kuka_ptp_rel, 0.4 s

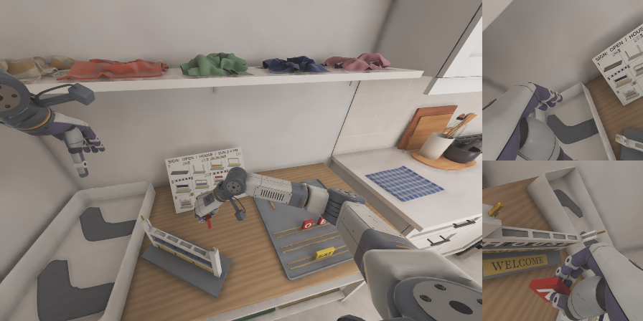R joints 56 37 -66 102 72 -57 -41, 539 -53 207, 31 0 -95, -1 100 0, 7, tips 16 36 124, 24 58 125, 6 58 125, -10 43 56, -22 42 51. L joints 94 43 -62 99 67 -98 49, 592 200 510, 0 0 -100, -100 0 0, 96, tips 15 12 123, 21 -106 124, 4 -106 125, -13 -107 122, -28 -104 102. Torso joints 866. Base. Head -22 35. Camera 132 -33 745, 76 -30 -57, -37 -93 0

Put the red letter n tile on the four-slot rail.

R: PTP_REL {A1 6.97, A2 -20.28, A3 -0.85, A4 -24.94, A5 15.72, A6 -11.33, A7 -31.85}
R: GRIP(0.0)
